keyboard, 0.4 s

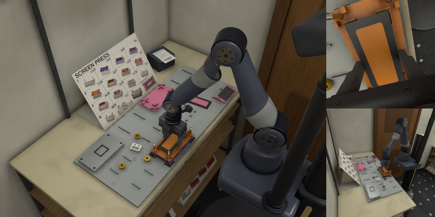R 34 1085 899, 0 100 0, 80 0 -59, 65. Base. Camera 1153, 0 71 71, 100 1 0

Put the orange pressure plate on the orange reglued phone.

> f3 x4
